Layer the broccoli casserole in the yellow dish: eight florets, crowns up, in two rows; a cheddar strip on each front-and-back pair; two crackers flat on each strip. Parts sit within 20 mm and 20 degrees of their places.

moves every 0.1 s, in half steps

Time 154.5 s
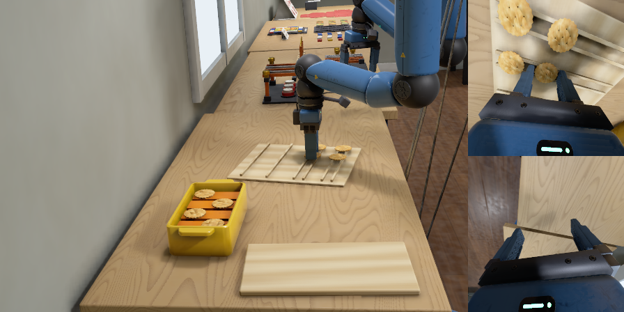C519 R592604727493599510406496466094e642578664 L544637631500600500480500402047e595579570

L500500500500500500497
L500498500
L500492500
L500486500
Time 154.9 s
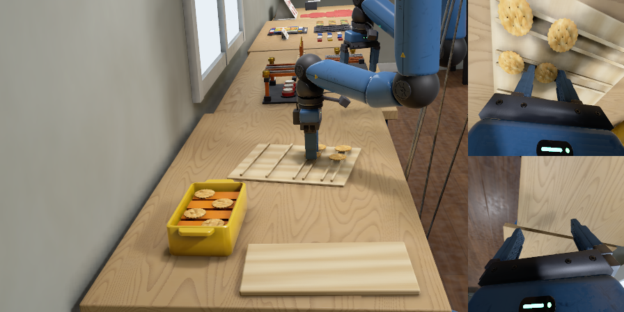C519 R592604727493599510406496466094e642578664 L544636631500600500480500402044e594579570

L500476500
L500468500
L500476500500500500497
L500492500500500500496
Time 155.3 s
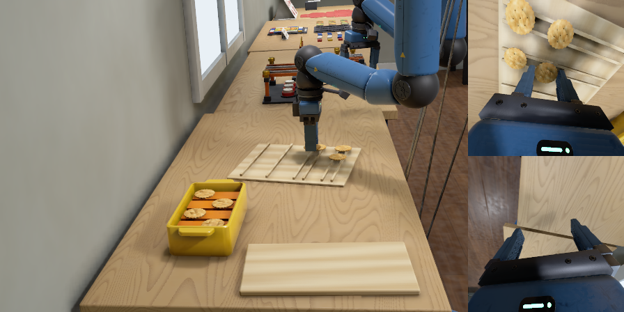C519 R592604727493599510406496466094e642578664 L544631631500600500480500402044e594579570

L500500500500500500509
L500500500500500500490
hold
hold
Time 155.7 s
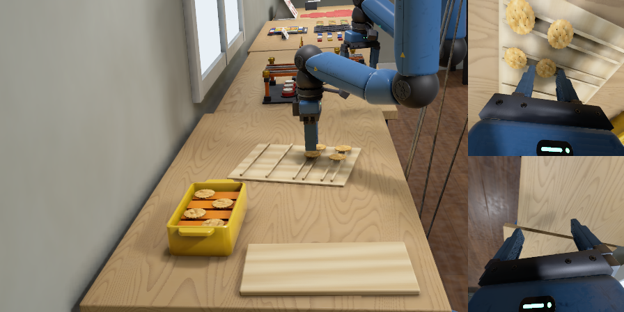C519 R592604727493599510406496466094e642578664 L544631631500600500480500402043e594579570

hold
hold
hold
L500500500500500500510
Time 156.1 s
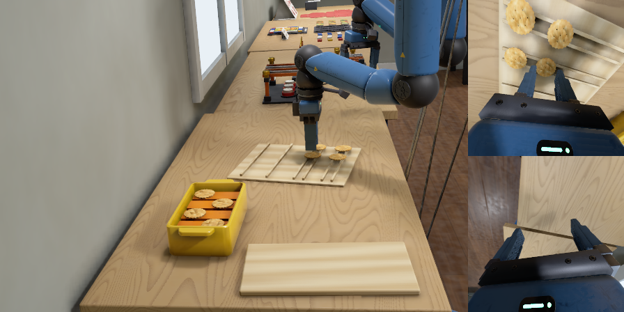C519 R592604727493599510406496466094e642578664 L544631631500600500480500402034e594579570

hold
hold
hold
hold
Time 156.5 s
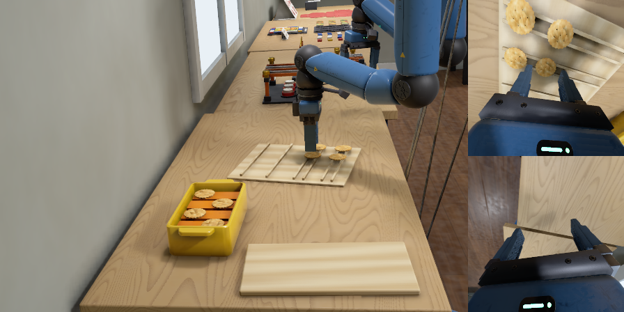C519 R592604727493599510406496466094e642578664 L544631631500600500480500402053e594579570

hold
L500504500
L502522501500498500500
L503532499
L503526499500498500500
